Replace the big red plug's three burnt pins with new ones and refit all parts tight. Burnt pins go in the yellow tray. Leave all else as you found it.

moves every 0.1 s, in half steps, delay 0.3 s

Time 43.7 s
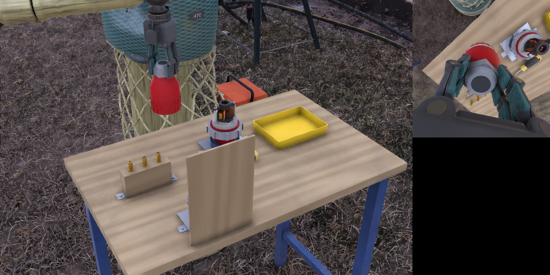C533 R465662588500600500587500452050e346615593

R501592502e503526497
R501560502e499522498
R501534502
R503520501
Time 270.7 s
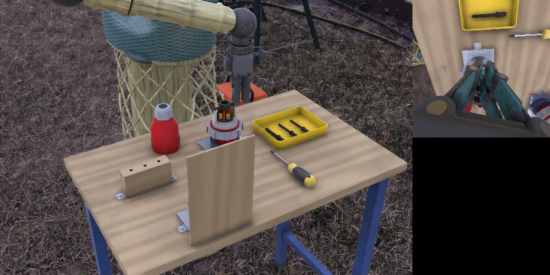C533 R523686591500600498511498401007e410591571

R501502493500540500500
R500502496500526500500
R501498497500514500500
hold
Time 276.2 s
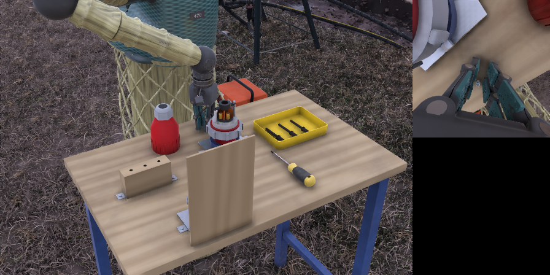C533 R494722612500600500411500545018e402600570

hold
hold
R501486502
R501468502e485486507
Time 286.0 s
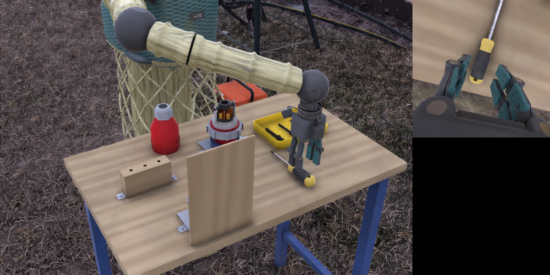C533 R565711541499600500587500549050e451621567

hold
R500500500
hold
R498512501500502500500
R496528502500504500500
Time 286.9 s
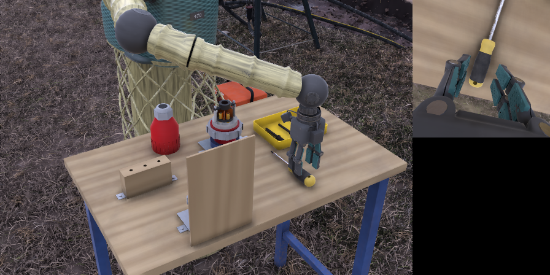C533 R564717541499600500588500547050e452624567

R500510500
R500504500
R500498500499500498479
R500500500
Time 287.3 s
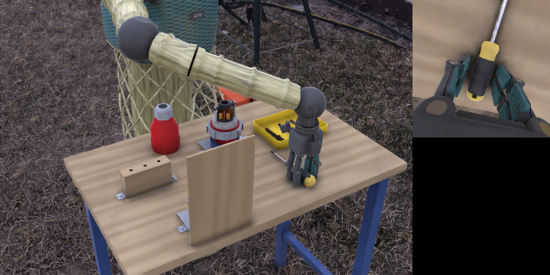C533 R564724541499600500589500546050e453628567

R500500500500500500500
hold
hold
hold
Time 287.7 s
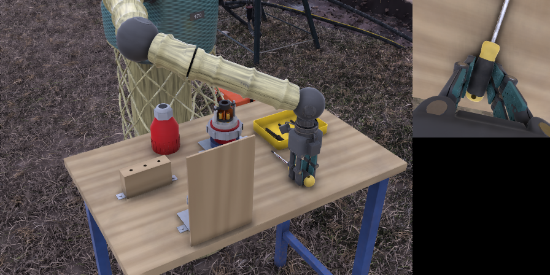C533 R564724541500600500589500546032e452628567

R501482502
R499462503
R491440504495500498500
R480426509491500495500e458454495
R459412516480500489500e422440493
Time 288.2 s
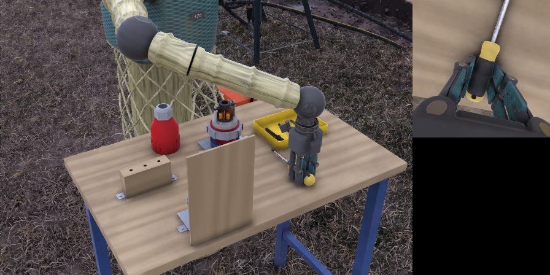C533 R564720541500600500589500546032e452625566

R439410521468500484500e393430496
R430430525457498478500e382436501
R433458526454498477500e392458505
R452486520463498482500e423484504
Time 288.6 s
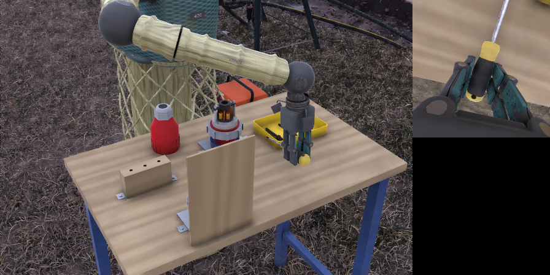C533 R558705543506599487589500546032e442616566

R470500511476500487500
R487504506489500494500
hold
R503498501500500500500
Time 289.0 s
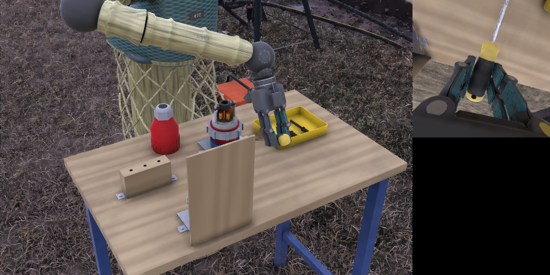C533 R544697548523588457588500547032e417607566

hold
R500502500
R498512501
R499524503
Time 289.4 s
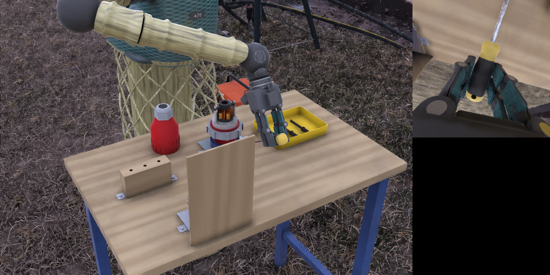C533 R544697548524587456588500547032e417607566

R500534504
R497538508e503520497
R494526511e501520497
R493510514
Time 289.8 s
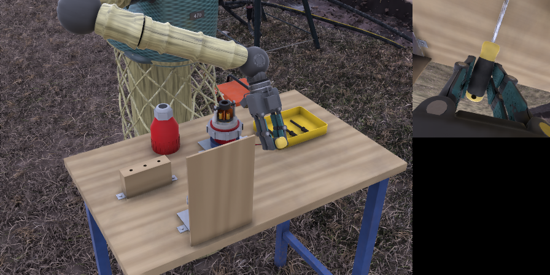C533 R544702548524587456588500547032e418609566

R493492514503500503500
R492480517509500505500
R492472521514500507500
R487468525515500509500
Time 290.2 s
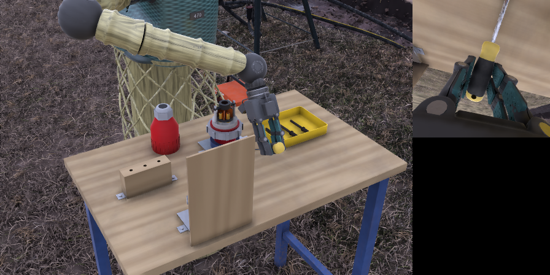C533 R542705551523587457588500547032e417611566

R485464529518500510500e491482504
R484466532518500511500
R483468534518500511500
R481470540520500511500
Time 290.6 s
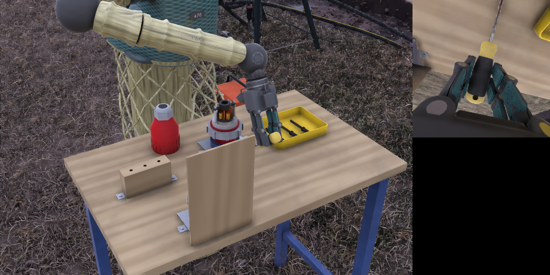C533 R540699556518592466588500547032e415606567

R478476543520500511500e488490503
R476480544520500511500e490496502
R476488544520500511500e492498501
R477494541518500510500e492498501
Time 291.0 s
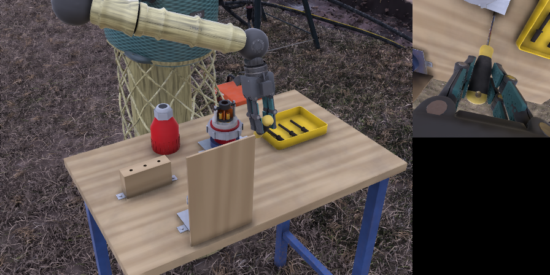C533 R536692563512597478588500547032e414602567

R479498540518500510500e496504500
R481502540518500510500
R483506534515500509500
R486510526512500508500
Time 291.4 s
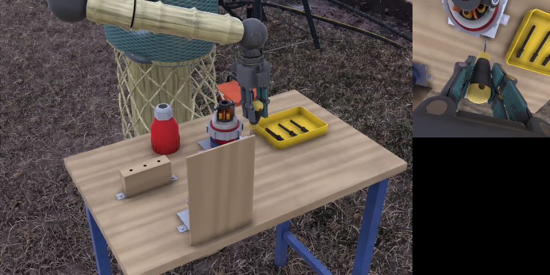C533 R531688571505599490588500547032e412601568

R491512515
hold
R500512500
hold
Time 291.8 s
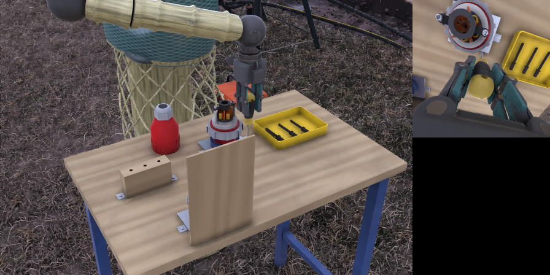C533 R528687578500600499588500548032e411600568

R502510499502500499490
R502510499502500499490
R499510498500500500490
hold
hold
